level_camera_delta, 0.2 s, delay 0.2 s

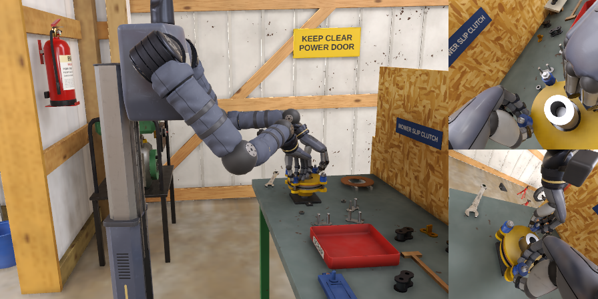R 244 446 1355, 0 100 0, 66 0 75, 18, tips 15 30 124, 21 64 125, 4 63 124, -13 59 121, -28 61 109. L 343 448 1461, 0 100 1, -90 0 44, 17, tips 15 -30 124, 21 -62 125, 3 -62 126, -13 -56 121, -28 -58 110. Base. Camera 553, -1 24 97, 100 3 0

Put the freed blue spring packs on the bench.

R499494501500500500486t501507498i500496499m500499500r500500500l500500500 L500494500500500500485t499492498i500503499m500504499r500499500l500500500 B500500500
